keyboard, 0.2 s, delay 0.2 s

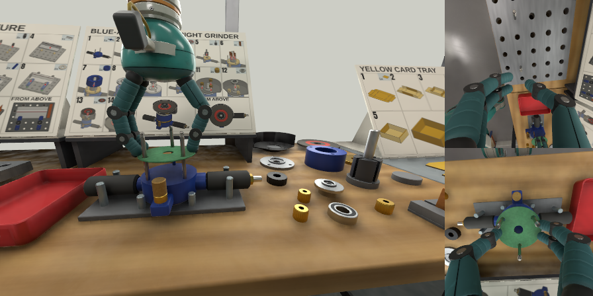R -81 57 228, 0 100 -3, -100 -1 -9, 59, tips 0 -37 145, 12 39 146, -12 39 146. L -479 -47 132, 0 100 0, 8 0 100, 19, tips 0 19 145, 12 -18 146, -12 -18 147. Base. Head -6 16. Camera 148, 0 27 96, 100 0 0

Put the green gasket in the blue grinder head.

R> a1 f9 x15
